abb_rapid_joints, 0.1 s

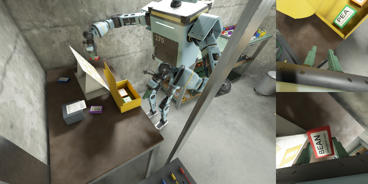R joints 83 62 -83 67 88 -78 53, 488 -530 95, -3 4 -100, -75 -66 0, 54. L joints 49 51 -47 125 38 -82 -17, 463 238 153, 53 -8 -84, -82 -30 -48, 32. Torso joints 495. Base. Camera 841 641 719, -45 -57 -69, -80 60 2
T_ROB_R: MoveAbsJ [82.5,62.0,-82.8,66.7,87.7,-78.0,52.7], vmax, fine, tool0;
T_ROB_R: g_MoveTo 54.2;
T_ROB_L: MoveAbsJ [49.1,51.3,-47.4,125.3,38.3,-82.1,-16.6], vmax, fine, tool0;
T_ROB_L: g_MoveTo 31.7;
Set_torso [495.5];
Set_base [0.0,0.0,0.0];

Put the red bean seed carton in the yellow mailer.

T_ROB_R: MoveAbsJ [84.4,63.9,-82.6,79.0,86.2,-80.7,58.1], vmax, fine, tool0;
T_ROB_R: g_MoveTo 52.2;
Set_base [0.1,-0.2,0.0];
